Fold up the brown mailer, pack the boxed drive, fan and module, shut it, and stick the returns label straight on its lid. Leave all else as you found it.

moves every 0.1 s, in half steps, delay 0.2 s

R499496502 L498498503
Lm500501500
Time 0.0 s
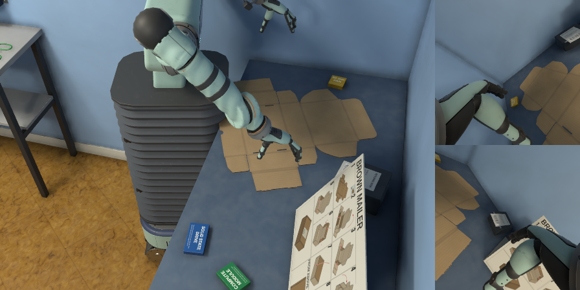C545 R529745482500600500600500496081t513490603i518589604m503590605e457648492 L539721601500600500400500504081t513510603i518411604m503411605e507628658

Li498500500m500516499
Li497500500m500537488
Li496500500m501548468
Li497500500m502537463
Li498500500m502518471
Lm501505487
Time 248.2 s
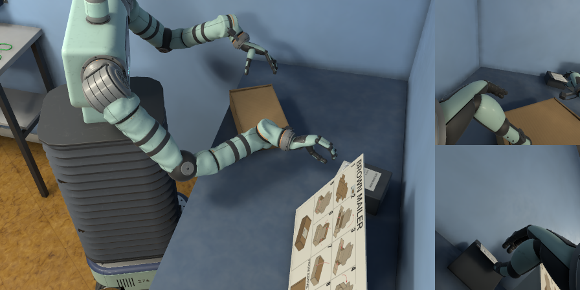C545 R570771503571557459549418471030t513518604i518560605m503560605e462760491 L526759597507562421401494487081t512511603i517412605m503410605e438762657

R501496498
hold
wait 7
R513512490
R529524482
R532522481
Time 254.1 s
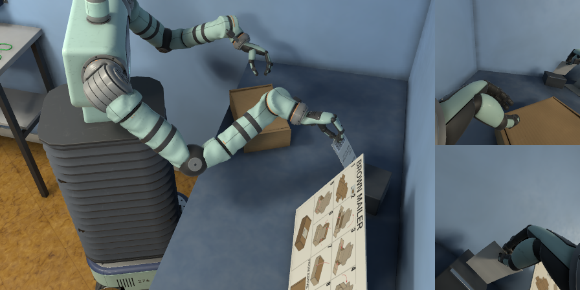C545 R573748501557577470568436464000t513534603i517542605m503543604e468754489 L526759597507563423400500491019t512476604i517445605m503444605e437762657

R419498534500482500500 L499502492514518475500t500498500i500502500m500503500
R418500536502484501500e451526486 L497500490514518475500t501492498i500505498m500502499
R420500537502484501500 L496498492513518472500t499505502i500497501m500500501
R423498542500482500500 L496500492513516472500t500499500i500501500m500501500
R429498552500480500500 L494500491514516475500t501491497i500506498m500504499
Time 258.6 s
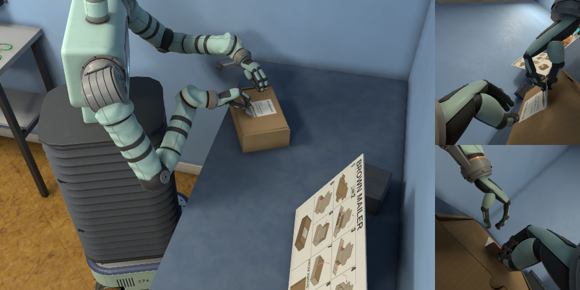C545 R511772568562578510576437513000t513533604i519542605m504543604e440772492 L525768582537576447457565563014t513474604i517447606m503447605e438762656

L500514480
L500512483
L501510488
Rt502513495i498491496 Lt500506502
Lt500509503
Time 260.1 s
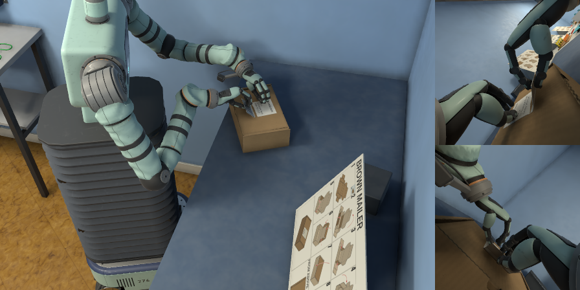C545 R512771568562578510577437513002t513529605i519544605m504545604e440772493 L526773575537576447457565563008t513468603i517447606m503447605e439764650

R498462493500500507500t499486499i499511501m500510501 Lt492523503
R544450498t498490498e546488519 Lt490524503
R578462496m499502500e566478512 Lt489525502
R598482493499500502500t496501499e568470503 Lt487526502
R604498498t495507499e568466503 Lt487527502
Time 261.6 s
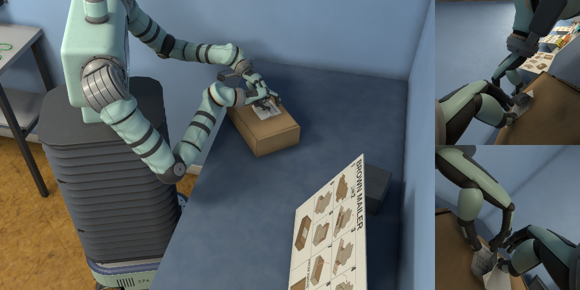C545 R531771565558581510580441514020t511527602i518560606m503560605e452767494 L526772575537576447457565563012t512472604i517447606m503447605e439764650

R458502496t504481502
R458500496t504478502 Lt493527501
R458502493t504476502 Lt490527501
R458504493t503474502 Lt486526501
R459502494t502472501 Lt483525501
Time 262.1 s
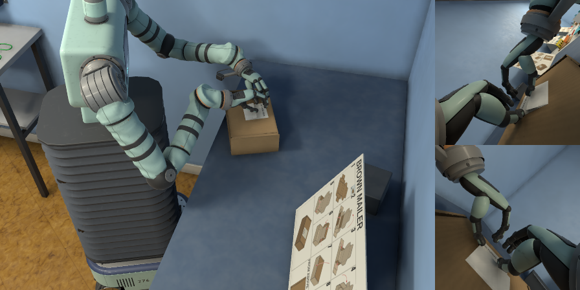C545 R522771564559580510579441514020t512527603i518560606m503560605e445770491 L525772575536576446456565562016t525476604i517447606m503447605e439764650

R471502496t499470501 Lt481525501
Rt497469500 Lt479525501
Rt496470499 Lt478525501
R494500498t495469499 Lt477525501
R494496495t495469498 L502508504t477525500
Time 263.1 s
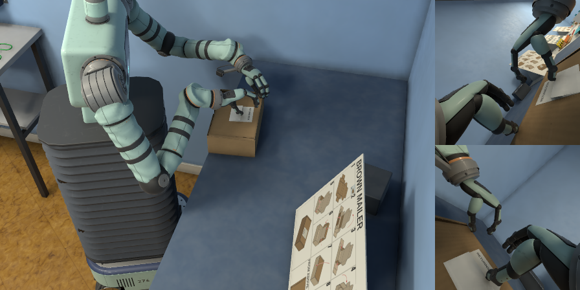C545 R514765559558581510580441513049t515498604i518560606m503560605e441771488 L525768578536577447456564563030t499490604i517447606m503447605e439762654

R519468424t502525503e505470434 L492470577t517481502
R521472426t502523502e504464431 L494472578t512486500
R519474432t502515500e501466438 L496472572
R510482457 L496482542
L498494513
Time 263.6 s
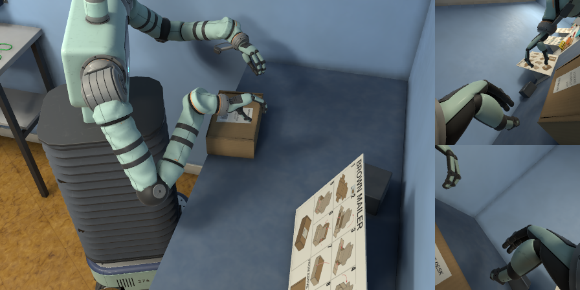C545 R519756539558581510580441514037t512511605i518560606m503560605e442763471 L523759599537577447456564563018t511477605i517447606m503447605e435756668

R500498497
hold
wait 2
L497498498
R497500500 L498500496
hold
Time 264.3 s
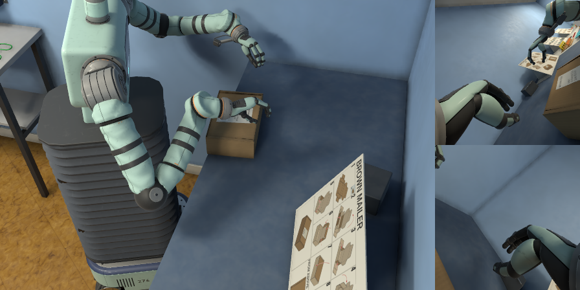C545 R521754533558581510580441514030t513518605i518560606m503560605e441761467 L523757605536577447456564563015t513474605i517447606m503447605e434754671

hold
hold
R486504535500494500500
R474512571500490500500
R470514583500490500500
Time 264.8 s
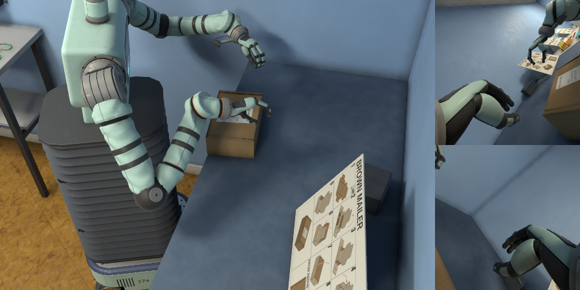C545 R521755533558581510580441514030t513518605i518560606m503560605e441761467 L523757604536577447456564563015t513474605i517447606m503447605e434754671

R470514583500490500500e510520550
R470514580500488500500e512516547
R472518574502488501500e505516544
R474540551e490512523
R479558524501496498500e478508499
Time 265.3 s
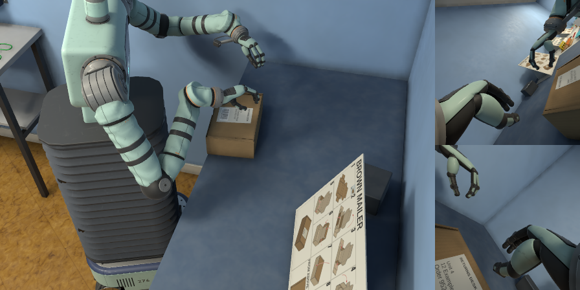C545 R513760557556581515578441522030t513518605i518560606m503560605e443767481 L523757605536577447456564563015t513474605i517447606m503447605e434754671

R487552508e481504488
R493534500
R497516498
R502506497
R520502493t500496501 L500498500
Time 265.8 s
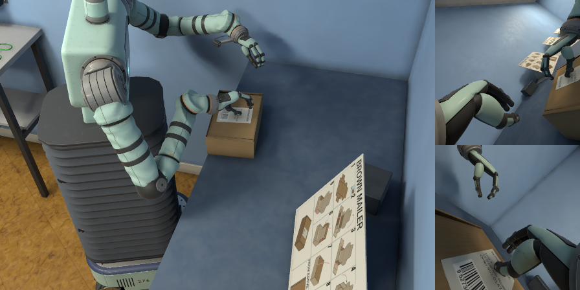C545 R509771563557581518577441524027t513521604i518560606m503560605e439770483 L523757604537577447456564563015t513474605i517447606m503447605e434754671

R536502489t500494501
R541502486
R542502484t498492501
R542502484t497491502e528484489
R542502484t496490502e528482489
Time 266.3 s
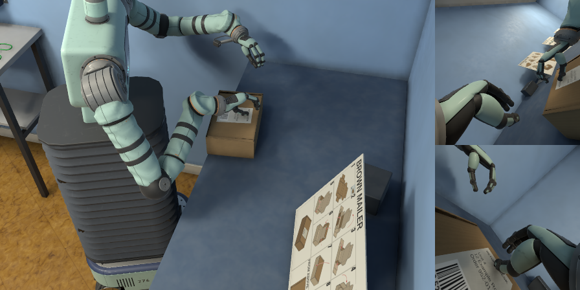C545 R515771561556581518577441524025t515523604i518560606m503560605e442768481 L523757605536577447456564563015t513474605i517447606m503447605e434754671

R542502484t496489502e526484492
R543504482t495488501
R543506482t494486501
R538504483t494485501
R521500488t495485501
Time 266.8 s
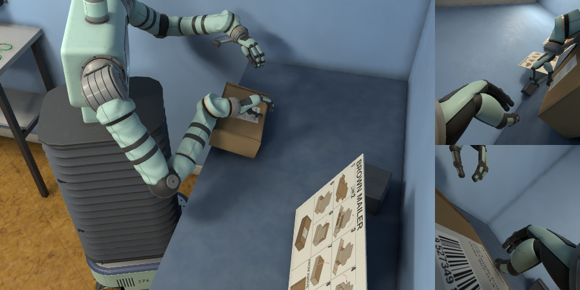C545 R526771558556581518577441524024t515524604i518560606m503560605e450764479 L523757605536577447456564563015t513474605i517447606m503447605e434754671

R506500495t496487500
hold
Rt498489500
hold
hold
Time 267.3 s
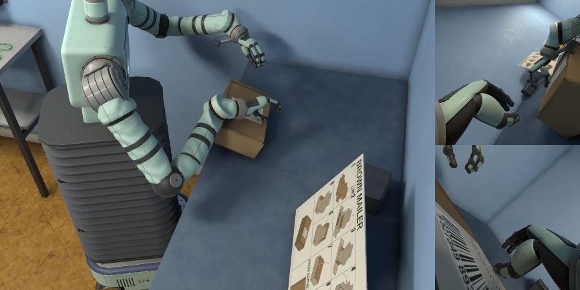C545 R531771556556581518577441524030t511517604i518560606m503560605e452762478 L523757605537577447456564563015t513474605i517447606m503447605e434754671

Rt500490501
hold
R495500496
R487500498t501490501
R482500501500500500500
R480498503t500490500
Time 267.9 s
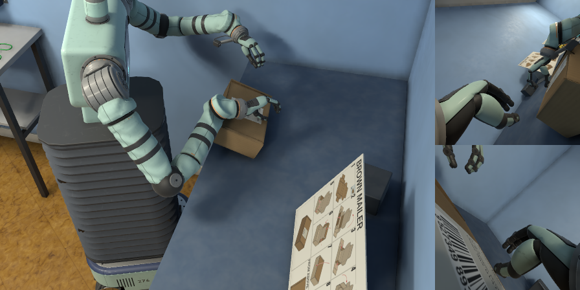C545 R531771556556581518577441524030t511517605i518560606m503560605e452762478 L523757605536577447456564563015t513474605i517447606m503447605e434754671

R480500503t501489500
R482502501
R483502502
R483504502e493504500
R486504502e496502499
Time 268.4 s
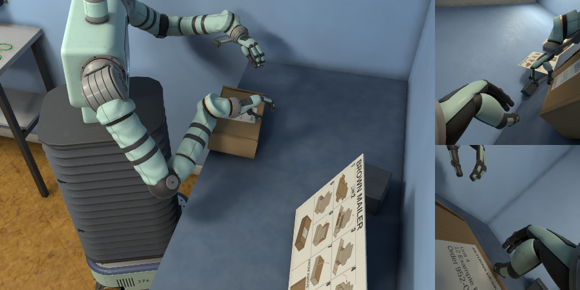C545 R526770557556581518577441524030t512518604i518560606m503560605e449764479 L523757605537577447456564563015t513474605i517447606m503447605e434754671

R493506500
R494504501
R492502501
R492484501t502488502
R494458501
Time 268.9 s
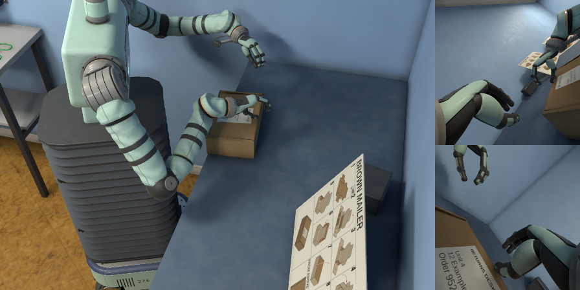C545 R523771557556581518577441524028t512519604i518560606m503560605e448765479 L523757605536577447456564563015t513474605i517447606m503447605e434754671

R498456499t501496501
Rt500507500
Rt500509499
Rt499508499
hold
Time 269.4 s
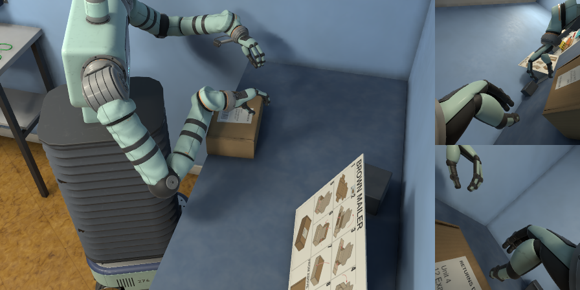C545 R522764558556581518577441524038t513510606i518560606m503560605e449764480 L523757605536577447456564563015t513474605i517447606m503447605e434754671

hold
R460498503501496498500e483504490
R424498508502492494500t500501500e459512482
R411498508502490494500e449514482
R411500508502490494500e448512483
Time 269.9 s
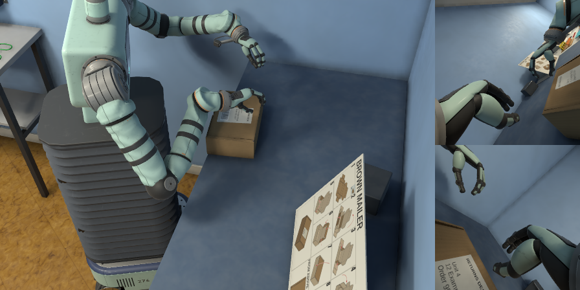C545 R517764558557580519576440525030t512517605i518560606m503560605e447765479 L524757605536577447456564563015t513474605i517447606m503447605e434754671

R413502510502490494500e448510483
R413502510502488494500e449506482
R413502510502488494500e449504482
R414504511504490495500e448502483
R417514510502488497500e450498480
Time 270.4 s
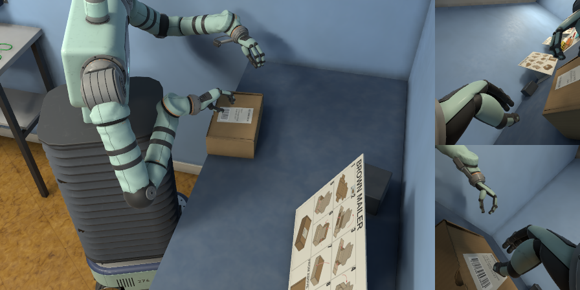C545 R495765561559577526570436531030t513518605i518560606m503560605e432768474 L523757605536577447456564563015t513474605i517447606m503447605e434754671

R423528510501486498500e456492475
R442550507500488500500e468490476
R468570503500492500500e477492480
R487580500e486496489
R502576497e495498496
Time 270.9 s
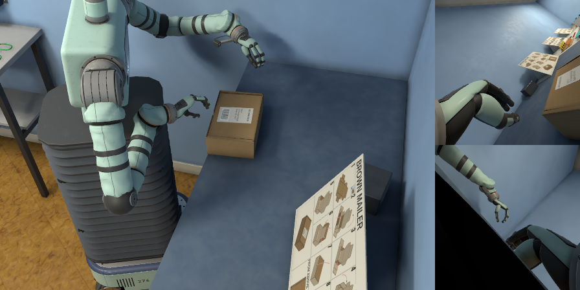C545 R473774564558574534564433538030t513518605i518560606m503560605e419767468 L523757605536577447456564563015t513474605i517447606m503447605e434754671

R518546493
R527512490
R530498490
R531498488m500501500
R531498488
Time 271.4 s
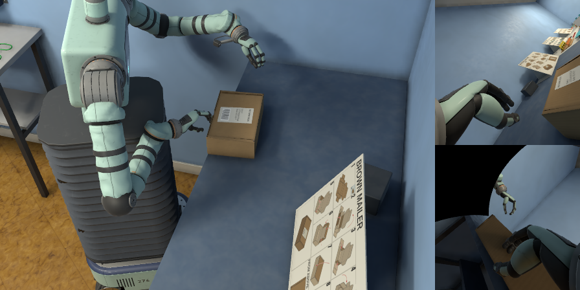C545 R476787563557574535564433538030t513518605i518560606m503560605e419766466 L523757605536577447456564563015t513474605i517447606m503447605e434754671

R531496488
R531496488
R531496488e528492493
R531498488e528490493
R531498488
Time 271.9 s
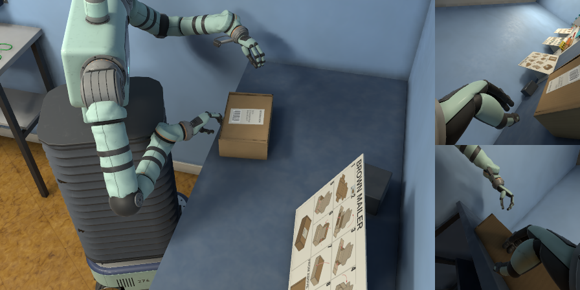C545 R485787560557574535564433538030t513518605i518560606m503560605e424764465 L523757605536577447456564563015t513474605i517447606m503447605e434754671

R530496490m500502501
R527498490
R518498493
Rm500501500
hold
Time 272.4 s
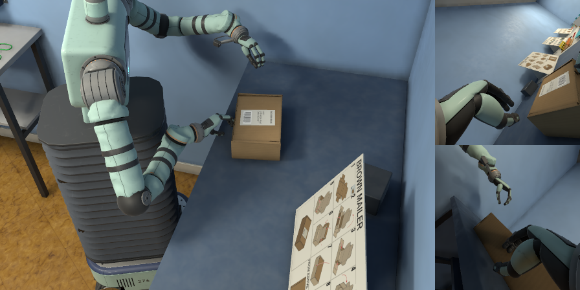C545 R494787557557574535564433538030t513518605i518560606m503561606e430762463 L523757604536577447456564563015t513474605i517447606m503447605e434754671

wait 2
R487464500m500499500
R479430502e511490488
R484418501e522488491
R499418502e530488497
R526436502499502502500e545488506
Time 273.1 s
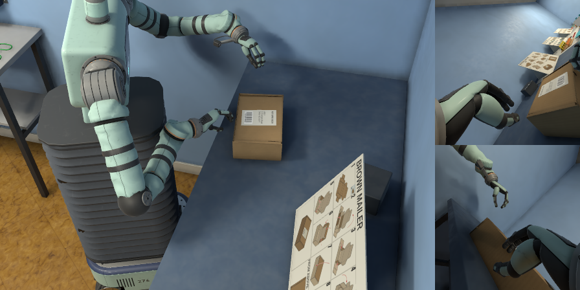C545 R492780557557574535564433538030t513518605i518560606m503561606e432761462 L523757604536577447456564563015t513474605i517447606m503447605e434754671

R555458504498504503500e558486513
R571480506496504505500e560486517
R579494504498504506500e558484519
R582500504498506506500e558482519
R582502504495506506500
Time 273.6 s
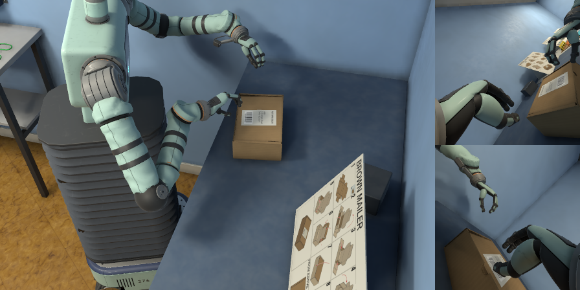C545 R500766558556576532566435538030t513518605i518560606m503561606e444757463 L523757604537577447456564563015t513474605i517447606m503447605e434754671

R578510503495504506500
R566518502
R537520500499502502500
R510520497
R498512499
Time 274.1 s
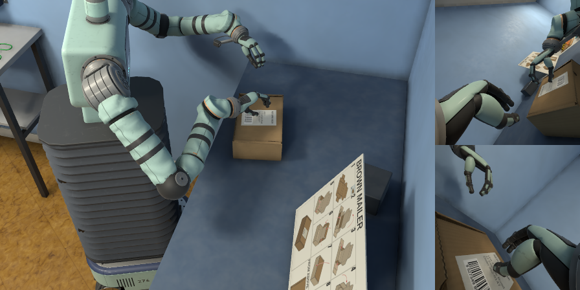C545 R523768559552581527571441537030t513518605i518560606m503561606e458753469 L523757605536577447456564563015t513474605i517447606m503447605e434754671

hold
Rt500495501
R500504500
Rt500493501
hold
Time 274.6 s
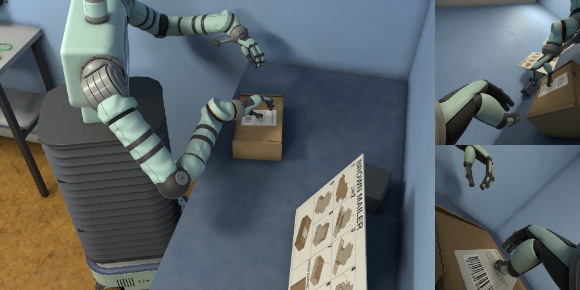C545 R526771559552581527572441537026t513522604i518560606m503561606e458753470 L523757604537577447456564563015t513474605i517447606m503447605e434754671

R500502500t500492501
R500492500t500491501
R496484499t500491501
R484486501t500492501
R473494502t500499500e492504497
R479508502t500504500e491506498
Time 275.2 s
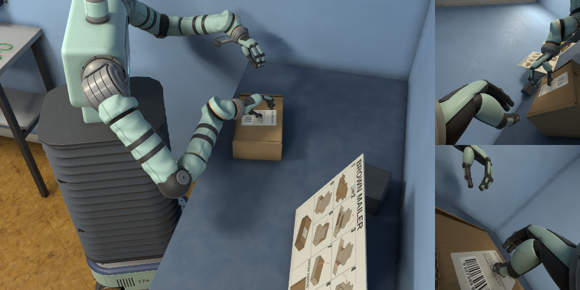C545 R526770559552581527572442537032t513516605i518560606m503561606e458753470 L524757605536577447456564563015t513474605i517447606m503447605e434754671

R490518500e492506501
R497514500t500503500
R502506501
R504494501
R500484500t500495501
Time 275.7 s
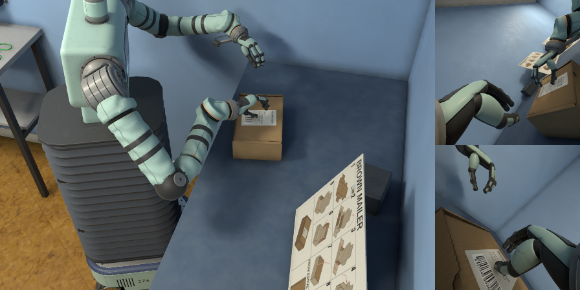C545 R522771559552581527572441537027t512521604i518560606m503561606e456754469 L523757604537577447456564563015t513474605i517447606m503447605e434754671

R486484502t500496500
R473494502t500498500
R479508502
R492516501t500501500
R498512499
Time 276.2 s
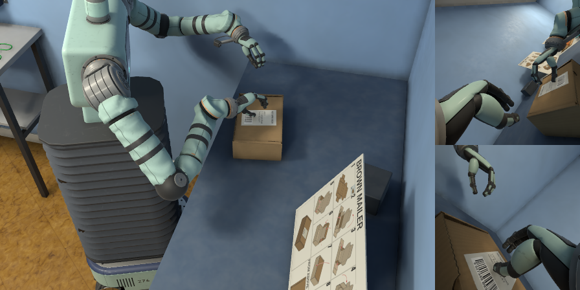C545 R521770560552581527572441537030t512518605i518560606m503561606e455755469 L524757605536577447456564563015t513474605i517447606m503447605e434754671

R501506498
R503492500t501495501
R502482501
R488484503
R473494502t500499500
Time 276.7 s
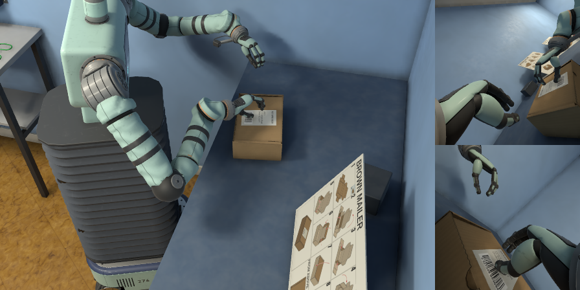C545 R519771560552581527572442537027t513521604i518560606m503561606e454756469 L523757604536577447456564563015t513474605i517447606m503447605e434754671

R478508499e491506498
R491518498t500501500e497502498
R500512500
R502504501
R502492501t499495501
